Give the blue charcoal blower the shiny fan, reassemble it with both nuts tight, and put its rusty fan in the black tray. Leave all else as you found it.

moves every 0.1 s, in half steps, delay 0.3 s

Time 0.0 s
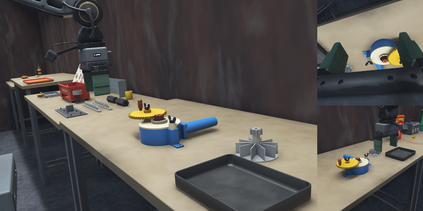C511 R457526439500600500458500591094e379452415

hold
B504500495
B513500481
B526499463
R504502500 B538498446
B545497437
R502500498 B548497435
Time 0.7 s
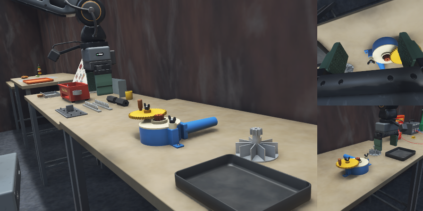C511 R463525436500600500462500593094e385452416

B546497438
B540498447
B530499460
B518499478
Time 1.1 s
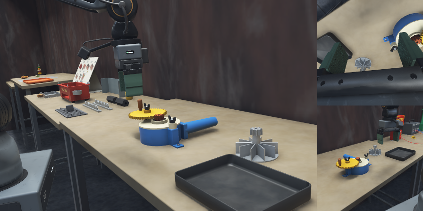C511 R486526422500600500481500598094e404452417

hold
R498500502
R498500502
hold
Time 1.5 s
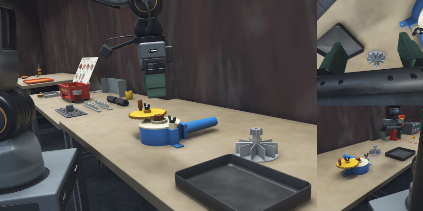C511 R495526415500600500489500599094e413452417

hold
hold
R497500530500510500500
R491500564500522500500
R486500590500530500500
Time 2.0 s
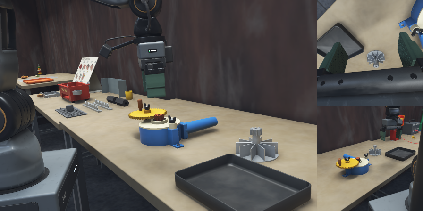C511 R494526415500600500488500599094e413452417

R486500600500534500500
R486500606500538500500
R485500608500538500500
R485500608502538500500
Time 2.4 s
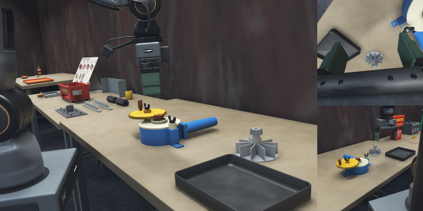C511 R493526429500600500505500600094e412452418

R485500608502538500500
R485504608502536500500
R485508608502536500500
R486514606502538500500
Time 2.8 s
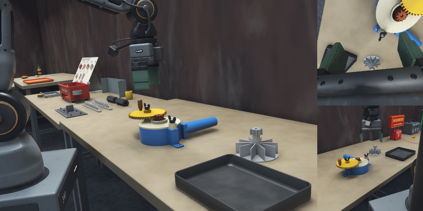C511 R490526452500600500533500595094e415452422

R486522600500536500500
R490532576500530500500
R495536546502522500500
R498526520502512500500
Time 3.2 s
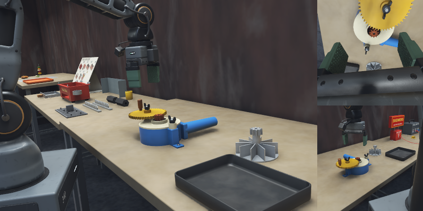C511 R487528475500600500557500582094e421454429

R500510506
hold
hold
R504520494500500500460
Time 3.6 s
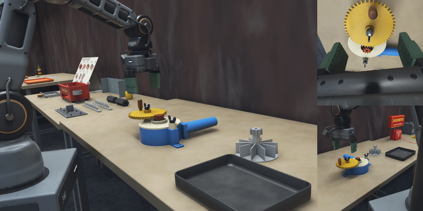C511 R486534484500600500567500574094e424455433

R506542488500502500460
R506556488500502500460
R504554492
R502542496500500500460
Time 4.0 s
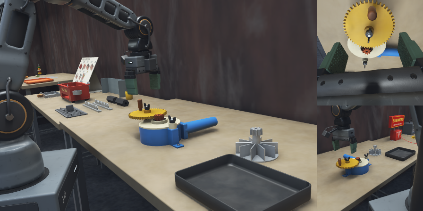C511 R486537483500600500567500574094e425456434

R502528498500500500460
R500514500500500500468
hold
hold
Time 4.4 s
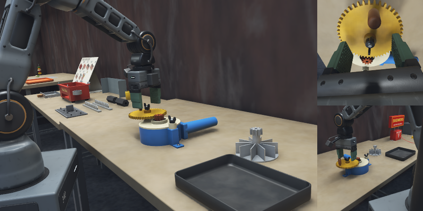C511 R487547481500600500568500573064e428457436

R500498500500500500460
hold
hold
hold
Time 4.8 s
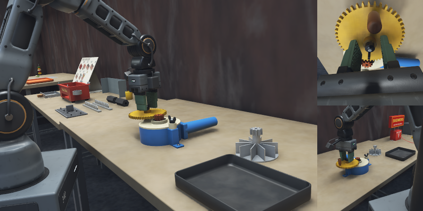C511 R487548481500600500568500573032e428457436

R500500500
hold
R500500500500492500500
R500500500500454500500
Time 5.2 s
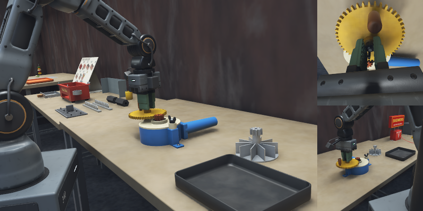C511 R487548481500600500568501573015e428457436

R500500500500412500500
R500500500500390500500
R500500500500394500525
R500500500500432500500
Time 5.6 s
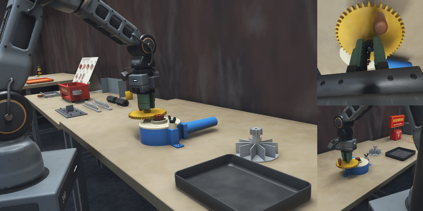C511 R487548481500600500541500591015e428457436

R500500500500474500500
hold
hold
R500500498
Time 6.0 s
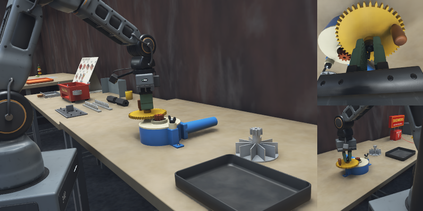C511 R487548481500600500491500600015e428457436

hold
hold
hold
hold
R498498498500498500500
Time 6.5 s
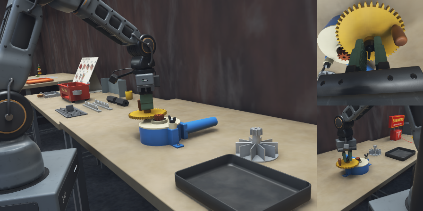C511 R487548481500600500491500600026e428457436

R478492487500494500500
R459488471500488500500
R461490463500484500500
R481496462500484500500
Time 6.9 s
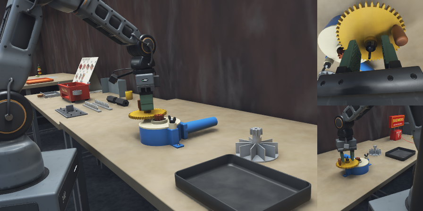C511 R486548481500600500491500600040e426456434

R505500464500484502500
R527498467500484502500
R550500483498486500500
R562500501498486500500
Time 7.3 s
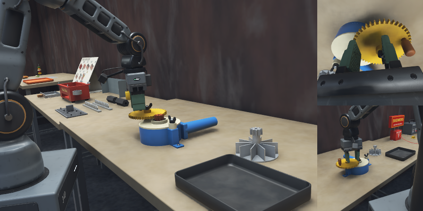C511 R480546474500600500480500598041e421454429

R562500519500484500500
R557500531500484500500
R537500539500486498500
R517500544500486498500
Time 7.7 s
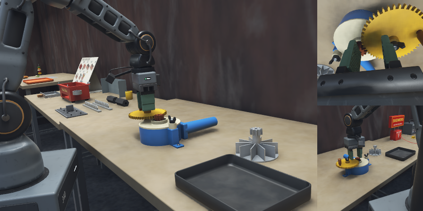C511 R490546471499600500468500595040e428456432

R493498538500484500500
R473498527502484500500
R454498509502484500500
R444500491500486500500
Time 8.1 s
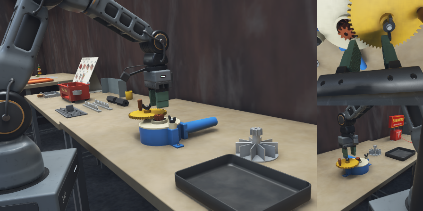C511 R497546479500600500458500591040e433459437

R447500473500486500500
R457500459500484500500
R479498454500484500500
R497500458500484502500
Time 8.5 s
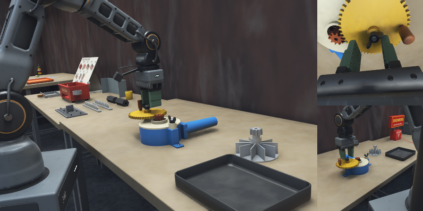C511 R487546480500600500448500585040e426456434

R521500469500486502500
R540500483498486500500
R552500505498484500500
R555500527500484500500
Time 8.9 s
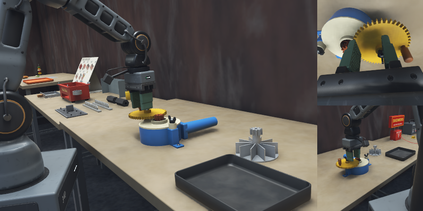C511 R484546471500600501438499578041e423455430

R549500545500486500500
R537498553500486498500
R515498552500484498500
R495500546500484500500
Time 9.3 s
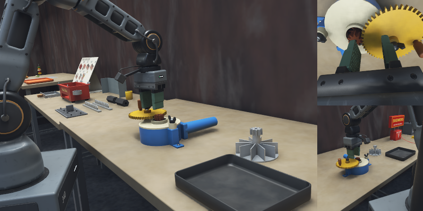C511 R495545474500600500430500571040e431458434

R477500531500484500500
R464500513502486500500
R456500489502486500500
R455500469500484500500
